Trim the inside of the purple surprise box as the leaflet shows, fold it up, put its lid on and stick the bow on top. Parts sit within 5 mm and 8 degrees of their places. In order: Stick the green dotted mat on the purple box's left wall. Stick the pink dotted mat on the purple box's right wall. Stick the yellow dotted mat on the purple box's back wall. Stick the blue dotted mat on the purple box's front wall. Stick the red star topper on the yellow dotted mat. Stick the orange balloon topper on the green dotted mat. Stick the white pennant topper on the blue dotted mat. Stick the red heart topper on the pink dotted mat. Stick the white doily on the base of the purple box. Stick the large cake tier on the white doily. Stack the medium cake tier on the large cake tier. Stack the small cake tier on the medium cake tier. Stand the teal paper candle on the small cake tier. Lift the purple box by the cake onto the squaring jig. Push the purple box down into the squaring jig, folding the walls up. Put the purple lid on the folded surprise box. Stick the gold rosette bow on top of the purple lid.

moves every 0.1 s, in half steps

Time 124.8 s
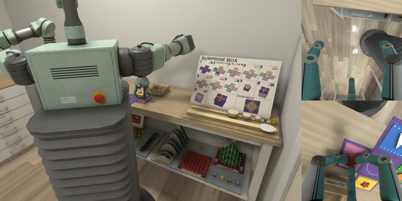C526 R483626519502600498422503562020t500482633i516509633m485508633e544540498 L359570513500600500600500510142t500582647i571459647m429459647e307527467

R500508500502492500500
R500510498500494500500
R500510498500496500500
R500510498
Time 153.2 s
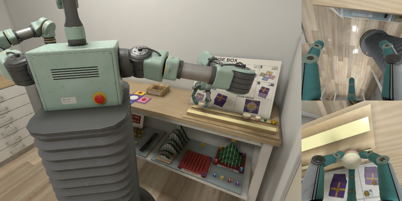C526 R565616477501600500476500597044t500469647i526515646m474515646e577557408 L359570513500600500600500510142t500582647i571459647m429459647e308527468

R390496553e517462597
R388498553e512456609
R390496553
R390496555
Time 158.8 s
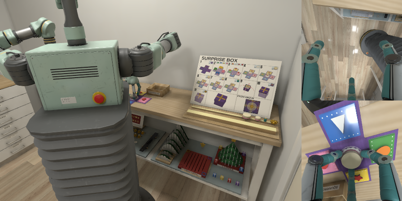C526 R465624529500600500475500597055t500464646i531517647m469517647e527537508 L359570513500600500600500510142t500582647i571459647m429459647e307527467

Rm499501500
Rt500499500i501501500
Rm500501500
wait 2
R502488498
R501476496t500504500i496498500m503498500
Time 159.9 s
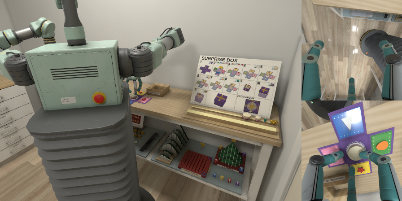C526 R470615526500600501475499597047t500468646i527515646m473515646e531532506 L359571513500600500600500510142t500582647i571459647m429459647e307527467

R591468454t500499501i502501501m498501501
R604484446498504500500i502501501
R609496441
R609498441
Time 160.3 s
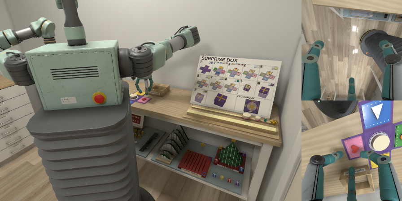C526 R487613518500600500477500597049t500467647i528516646m472516646e549530493 L359570513500600500600500510142t500582647i571459647m429459647e307527467

R609498441500502498500
R609498441500504498500
R607498442
R608498444
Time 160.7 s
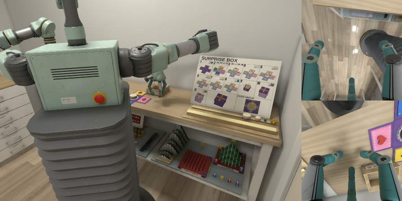C526 R510613506500600500479500598049t500467647i528516647m472516646e566533473 L359570513500600500600500510142t500582647i571459647m429459647e307527467

R608498444500502498500
R609498441500504498500
R607498442
R607498442500502500500
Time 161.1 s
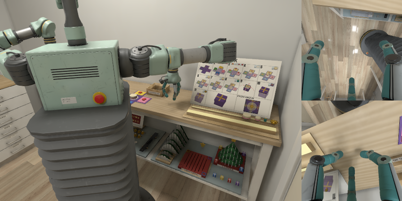C526 R530613495500600501480499598049t500467647i528516647m472516646e577541448 L359570513500600500600500510142t500582647i571459647m429459647e308527467

R608498444500502500500
R607498442500504498500
R608496444e499548387
R607498442498504498500e493546396
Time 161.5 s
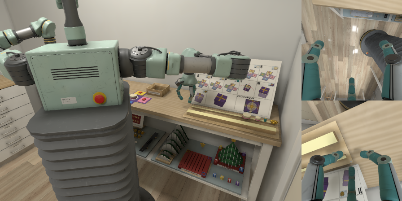C526 R551612484500600501482499598049t500467647i528516647m472516646e580550422 L359570513500600500600500510142t500582647i571459647m429459647e308527467

R608498444e488542405
R607498442500502498500e483532417
R607496442500502498500e482526426
R607498442500504498500e482524436
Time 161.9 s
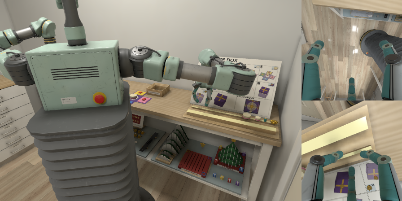C526 R571613474500600500484500599049t500467647i528516647m472516646e577558405 L359570513500600500600500510142t500582647i571459647m429459647e308527468

R607498442e481526448
R608496444500504498500e482524458
R608496444e486518470
R607498442e489516479
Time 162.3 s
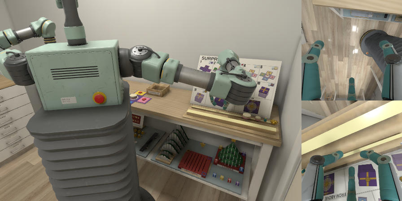C526 R592613463500600500486500599049t500467647i528516647m472516646e573562396 L359570513500600500600500510142t500582647i571459647m429459647e308527468

R607498442500502498500e493516489
R604498444500504498500e496516499
R594502447e499514506
R581506455e502514514
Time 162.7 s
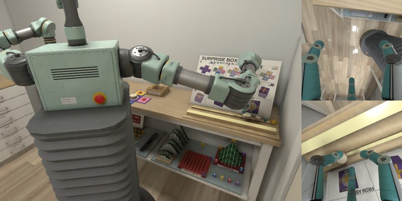C526 R611613453500600500487500599049t500467647i528516647m472516646e572565395 L359570513500600500600500510142t500582647i571459647m429459647e308527468

R558508468500502498500
R536508481
R515504490
R503500496
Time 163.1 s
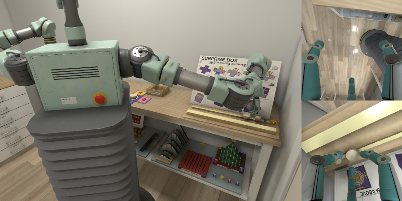C526 R617615449500600500488500599049t500467647i528516647m472516646e572567396 L359570513500600500600500510142t500582647i571459647m429459647e308527468

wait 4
R498496498
R496496499
hold
R498496498
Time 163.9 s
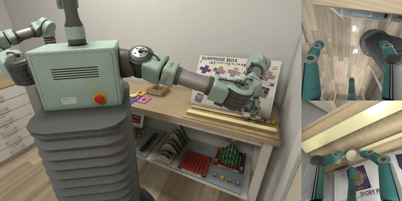C526 R617615449500600500488500599049t500467647i528516647m472516646e572567396 L359570513500600500600500510142t500582647i571459647m429459647e308527468

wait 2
R498500498
R498504498500502500500
R498512498500504500500
R498518498
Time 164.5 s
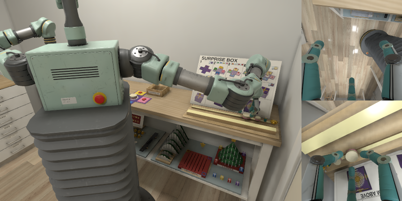C526 R617617449500600500490500599049t500467647i528516647m472516646e572567396 L359570513500600500600500510142t500582647i571459647m429459647e308527468

R498520498
R498520498500502500500e495520505
R500514498
R500510498
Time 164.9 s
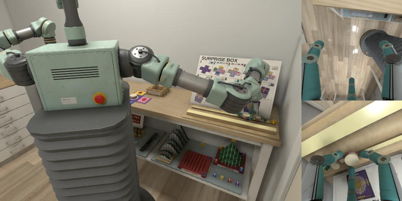C526 R617621449500600500491500600049t500467647i528516647m472516646e571571397 L359570513500600500600500510142t500582647i571459647m429459647e308527468

hold
hold
hold
Rt500505500i496498500m504498500
hold
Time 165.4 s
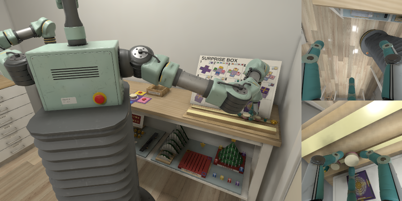C526 R617621449500600500491500600045t500470647i527515647m473515646e571571397 L359570513500600500600500510142t500582647i571459647m429459647e308527468

Rt500505500i496498500m504498500
Rt500505500i496498500m504498500
Rt500505500i496498500m504498500
Rt500505500i496498500m504498500
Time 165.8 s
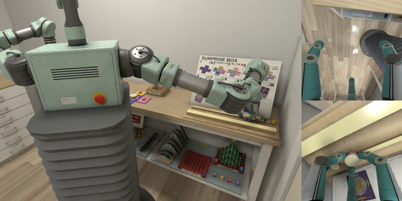C526 R617621449500600500491500600035t500475647i522513647m478513646e571571397 L359570513500600500600500510142t500582647i571459647m429459647e308527468

Rt500499500i496497500m504498500
Rt500499500i500499500m504498500
R498498498t500505498i496497498m503498498
Rt500509497i492495496m507496496
Rt500507498i492496497m506497497
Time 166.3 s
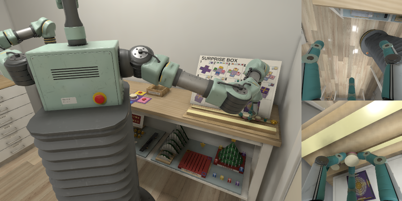C526 R617621449500600500491500600032t500476646i521512646m480512646e571571397 L359570513500600500600500510142t500582647i571459647m429459647e308527468

hold
hold
hold
R496486499
R492476501
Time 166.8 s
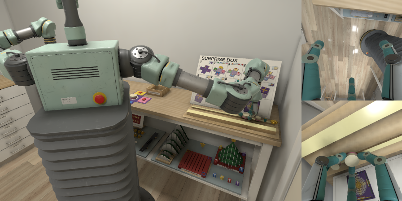C526 R617620449500600500491500600032t500476647i521512647m480512646e571571397 L359570513500600500600500510142t500582647i571459647m429459647e308527468

R473464512
R452462522
R424466538502498500500e503478490
R403476547e503482496
